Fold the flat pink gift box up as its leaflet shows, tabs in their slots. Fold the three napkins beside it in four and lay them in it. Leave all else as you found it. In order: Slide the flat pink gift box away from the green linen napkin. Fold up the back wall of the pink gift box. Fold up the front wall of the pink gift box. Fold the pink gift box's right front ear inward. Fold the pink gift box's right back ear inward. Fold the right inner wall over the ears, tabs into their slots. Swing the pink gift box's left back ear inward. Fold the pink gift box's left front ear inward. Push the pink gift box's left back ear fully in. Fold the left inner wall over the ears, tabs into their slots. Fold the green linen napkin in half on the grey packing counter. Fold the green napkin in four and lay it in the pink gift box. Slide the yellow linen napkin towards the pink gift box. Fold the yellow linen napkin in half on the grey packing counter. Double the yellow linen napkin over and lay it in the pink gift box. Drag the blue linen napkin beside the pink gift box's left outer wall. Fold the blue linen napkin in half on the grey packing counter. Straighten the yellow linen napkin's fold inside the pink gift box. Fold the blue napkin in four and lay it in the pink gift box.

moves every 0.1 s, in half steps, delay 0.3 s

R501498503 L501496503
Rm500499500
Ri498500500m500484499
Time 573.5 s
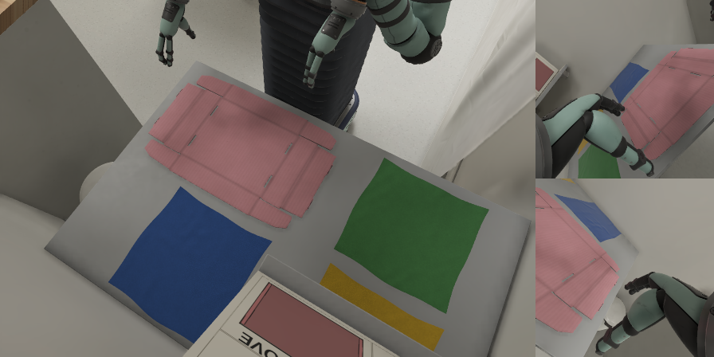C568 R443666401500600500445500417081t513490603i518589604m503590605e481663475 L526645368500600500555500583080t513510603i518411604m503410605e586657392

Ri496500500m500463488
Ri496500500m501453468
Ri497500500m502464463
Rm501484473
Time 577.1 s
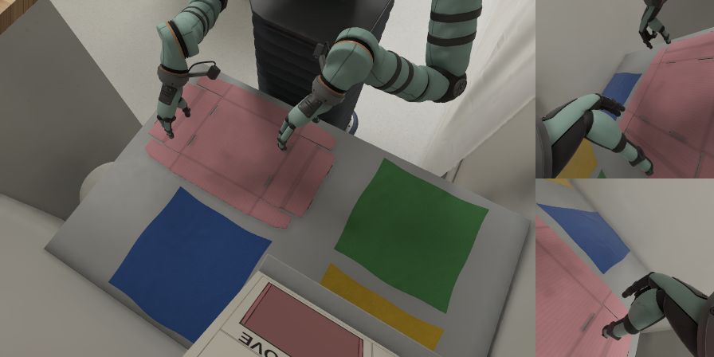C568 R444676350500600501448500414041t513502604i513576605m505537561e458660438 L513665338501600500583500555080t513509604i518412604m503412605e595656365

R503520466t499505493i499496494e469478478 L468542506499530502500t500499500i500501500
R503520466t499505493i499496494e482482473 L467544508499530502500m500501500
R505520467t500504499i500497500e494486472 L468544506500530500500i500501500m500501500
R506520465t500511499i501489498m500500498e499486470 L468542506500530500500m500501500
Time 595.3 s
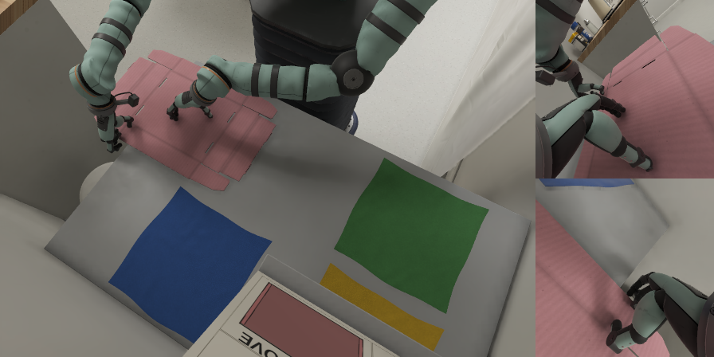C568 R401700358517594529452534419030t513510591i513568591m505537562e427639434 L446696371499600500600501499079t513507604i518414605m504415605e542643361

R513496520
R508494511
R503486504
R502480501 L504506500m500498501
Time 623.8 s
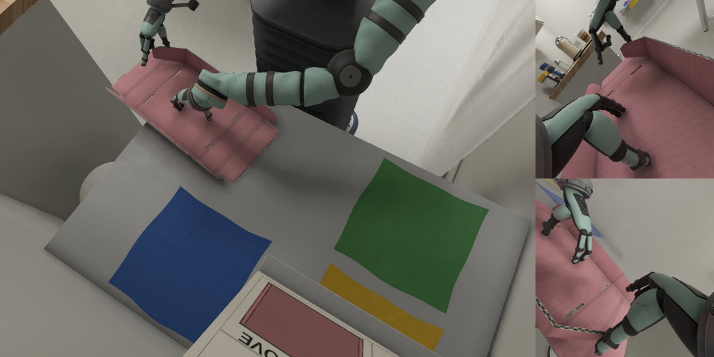C568 R420682409484595473452469418061t513489603i513588604m505537562e445637513 L448695373498600500589501455075t514502604i518414605m503415605e539639357

R521492466500508500500
R528496471t501501501
R532498476500502500500 Lm500501502
R536500482
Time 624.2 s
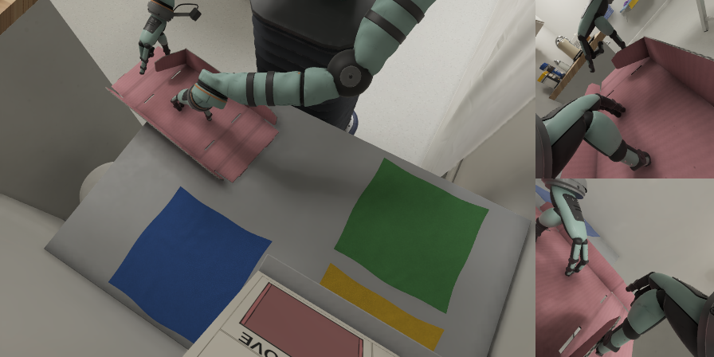C568 R423681401483595474446469422061t512489603i513588604m505537562e448646505 L448695373498600500589501455075t514502604i518414605m503415605e539639357

R535502488t502502501
R533504492
R530504497
R526502502e517504502 Lm500500501
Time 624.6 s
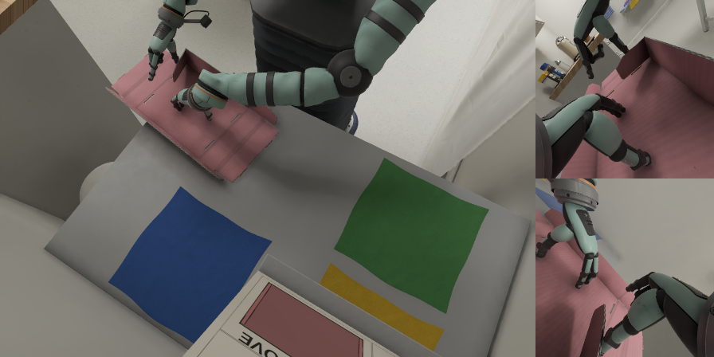C568 R430682397482595474446469422060t512490603i513588604m505537562e454651501 L448695373498600500589502455075t515502604i518414605m504415606e539639357

R522502504t502499500e513500506
R515504505
R507502504t501498499
hold
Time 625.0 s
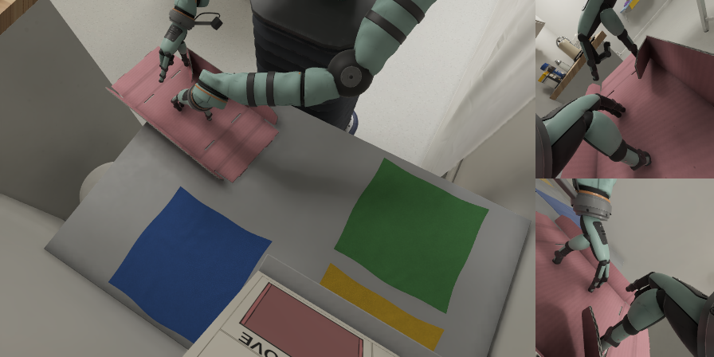C568 R436683397482595474446469422058t513491604i513588604m505537562e458653501 L448695373498600500589502455075t515502604i518414605m504415606e539639357

Rt500498499
Lt501500500
Rt500498499
hold
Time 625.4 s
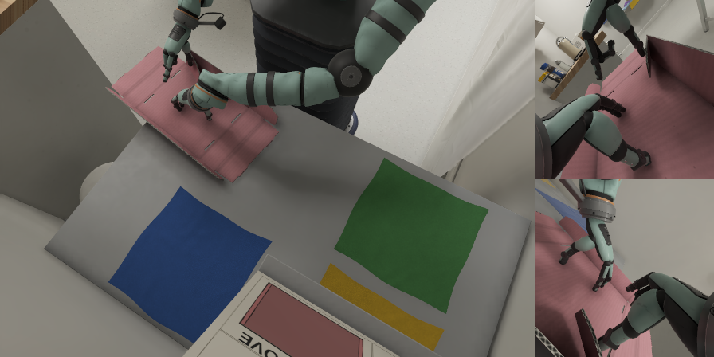C568 R437683398482595474446469422059t513490603i513588604m505537562e459653501 L448695373498600500589502455075t515502604i518414605m504415606e539639357

Lm500501500
Rt502499499
Rt500499499
Rt501500500 Lm500500501
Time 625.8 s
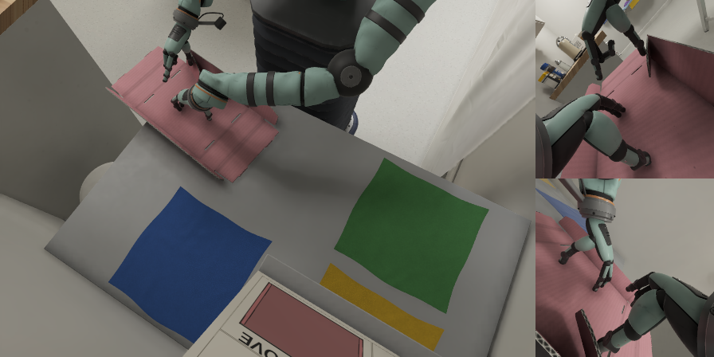C568 R437683398482595474446469422060t513489603i513588604m505537562e459653501 L448695373498600500589502455075t514502604i518414605m504415605e539639357

Rt500502501
Rt501502501
Rt501503501
Rt501503500
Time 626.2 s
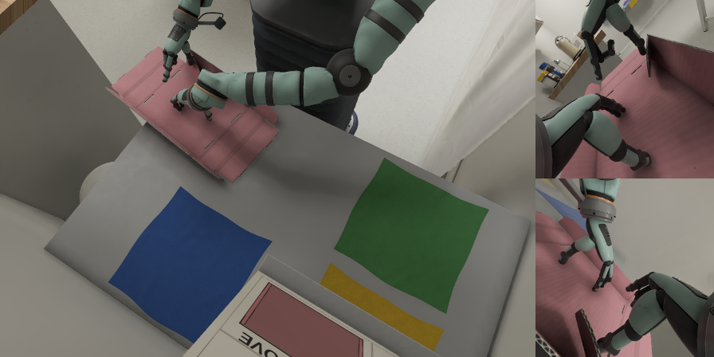C568 R437683398482595474446469422060t514490602i513588604m505537562e459653501 L448696373499600500589501455075t514502604i518414605m504415605e539638357

Rt501503500
Rt500503500
Rt500501500
hold
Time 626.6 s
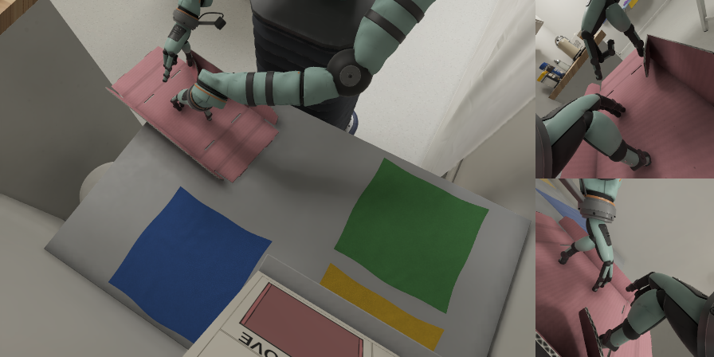C568 R437683398482595474446469422056t514494603i513588604m505537562e459653501 L448696373499600500589501455075t514502604i518414605m504415605e539638357

Rt500499500 Lm500501502
hold
hold
hold
hold
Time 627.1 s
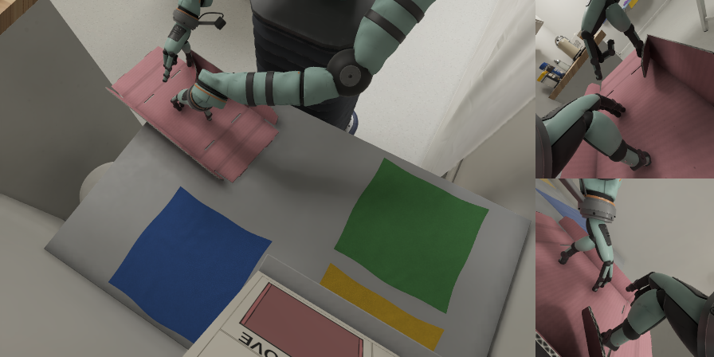C568 R437683398482595474446469422054t514495603i513588604m505537562e459653501 L448695373498600500589502455075t514502604i518414605m504415605e539638357

hold
Rt499500500 Lt500499500
Lm500500501
hold
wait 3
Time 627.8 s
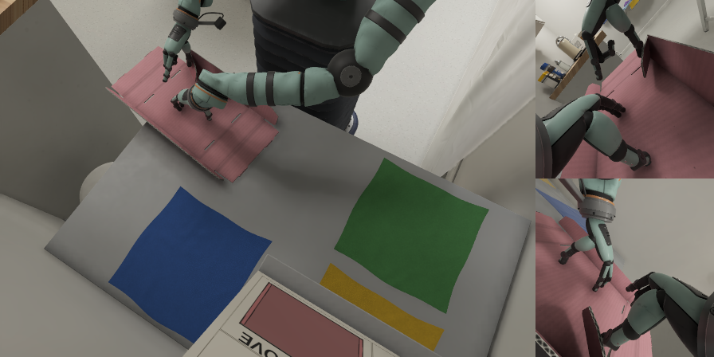C568 R437683398482595474446469422054t513495604i513588604m505537562e459653501 L448695373498600500589502455075t514502604i518414605m503415605e539639357

hold
hold
Rt501499500
hold
hold
hold
hold
Rt501499499
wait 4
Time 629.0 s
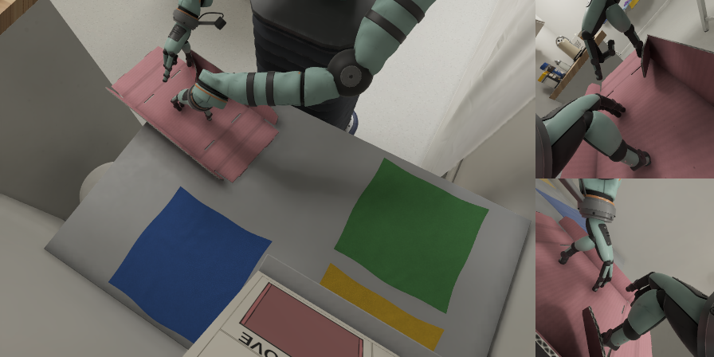C568 R437683398482595474446469422054t514495603i513588604m505537562e459653501 L448695373498600500589502455075t514502604i518414605m503414605e539639357

hold
Lm500501501
R504498502
R510502507
R513504511
hold
R502498501
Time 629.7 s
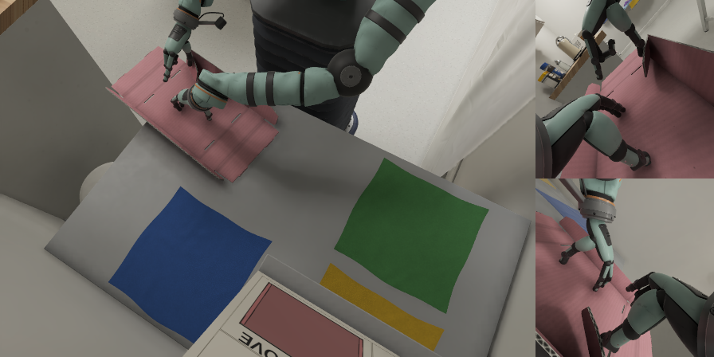C568 R438683398482595474446469422055t514495603i513588604m505537562e460653502 L448695373498600500589502455075t514502603i518414605m503415605e539639357

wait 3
Rt501500500
hold
R498498499
R484494492t501499500
R466488488
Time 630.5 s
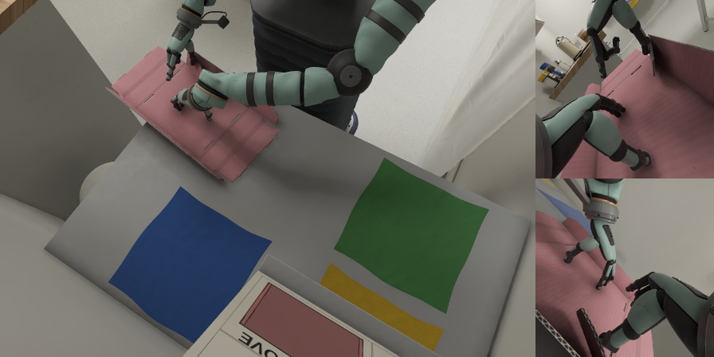C568 R439684399482595474446469422055t514495603i513588604m505537562e461652503 L448695373498600500589502455075t514502603i518414605m503415605e539638357

R453484495t499497501
R449480504t498496501
R457482510506500496500
R470484512510500494500t499497500
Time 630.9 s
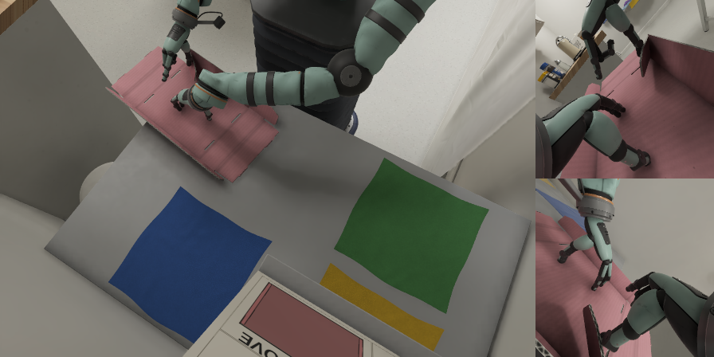C568 R434682398483595474446469422055t515495603i513588604m505537562e455651502 L448695373498600500589502455075t514502603i518414605m503414605e539638357

R473484509513500491500 Lt499499500
R471486506517500488500
R466488506520500487500
R461490503520500487500
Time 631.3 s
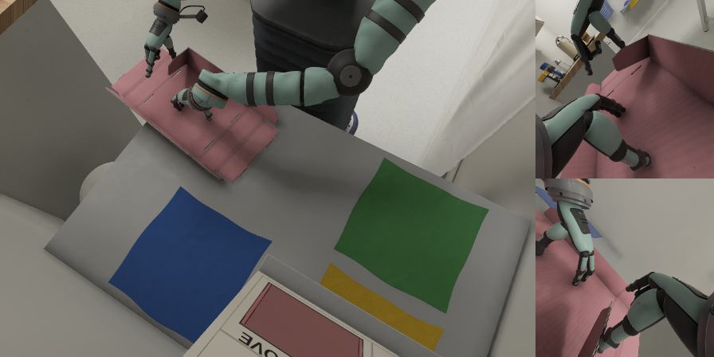C568 R425679400486597479445475420060t513490603i513588604m505537562e446647501 L448695373498600500589502455075t514502604i518414605m503415605e539639357

R453494495520500486500
R448496488523500485500
R443494481523500485500
R443494474523500485500
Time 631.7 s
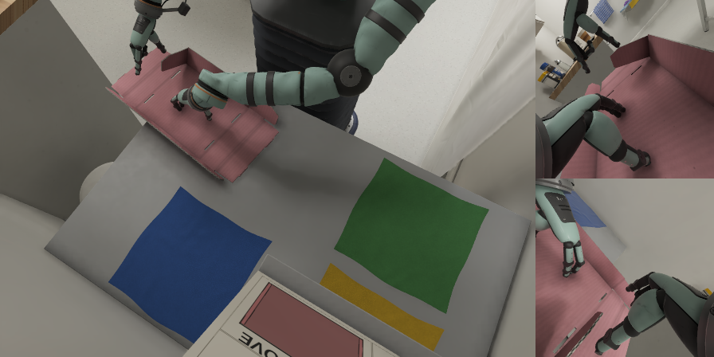C568 R417677401496600493443492418060t513489603i513588604m505537562e434641496 L448695373498600500589502455075t514502603i518414605m503415605e539639357

R449496473523502485500
R454498471520500486500 Lt499499501
R461502470520500486500 Lm500501502
R468508471520500486500
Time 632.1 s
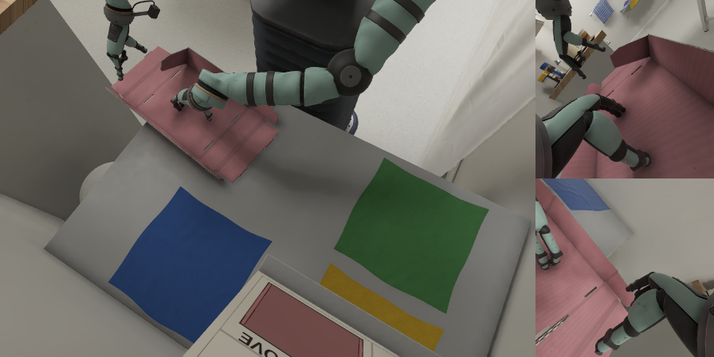C568 R405677398508599511444514419060t513489603i513588604m505537562e421635483 L448696373498600500589502455075t514502603i518414605m503415605e539639357

R477514478516500490500 Lt499499500
R489520486512500493500
R495528496 Lt499500499m500500501
R500534500 Lm500500501
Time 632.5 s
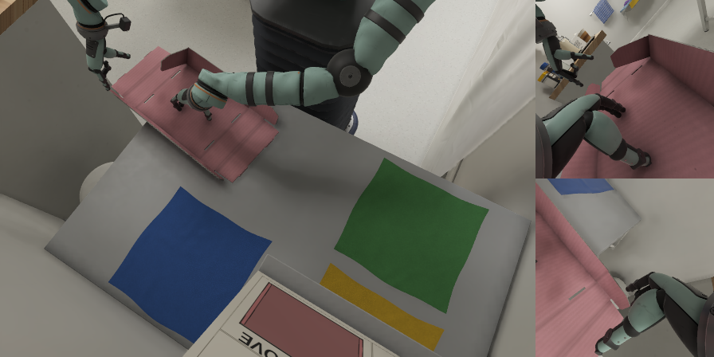C568 R397678392519595527446533422060t513489603i513588604m505537562e416633469 L447695373498600500589502455075t514503604i518414605m503416606e539639357

R502524501500500500500 Lt499499500
Lt499500500m500500501
hold
Lm500499501
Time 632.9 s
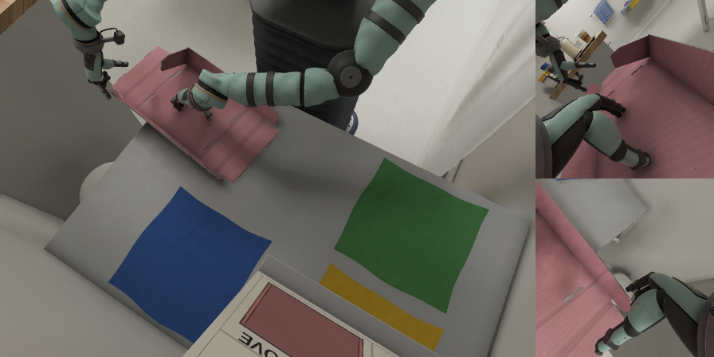C568 R396685391522593531447537424060t513489603i513588604m505537562e417635467 L447695373498600500589502455075t514503603i518414605m504415605e539639357

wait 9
Lm500498500
hold
hold
hold
hold
